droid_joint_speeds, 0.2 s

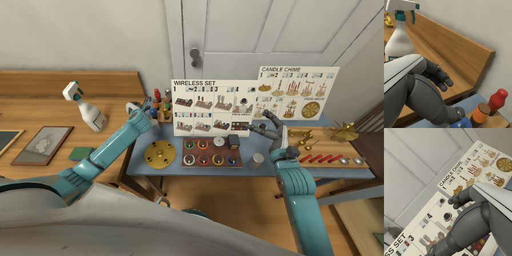R joints -2 15 -16 125 -4 -28 107, 491 -120 261, 61 79 -6, 79 -61 -6, 96, tips 15 -12 123, 21 106 124, 4 106 125. L joints 11 31 -17 105 -27 -74 136, 535 407 148, 82 3 -57, 1 -100 -3, 43, tips 15 -18 124, 21 -76 125, 4 -76 125. Torso joints 358. Base. Camera 122 21 625, 58 17 -80, 28 -96 0

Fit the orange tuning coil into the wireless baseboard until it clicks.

[0.01, 0.00, 0.00, -0.01, 0.00, 0.00, 0.00, 0.00, 0.000, 0.000, 0.000, 0.000, 0.000, 0.000, 0.000, 0.000, 0.000, 0.22, -0.06, -0.13, -0.36, -0.04, 0.14, 0.10, 0.55, 0.000, 0.000, 0.000, 0.000, 0.000, 0.000, 0.000, 0.000, 0.000, 0.001, 0.000, 0.000, 0.00]
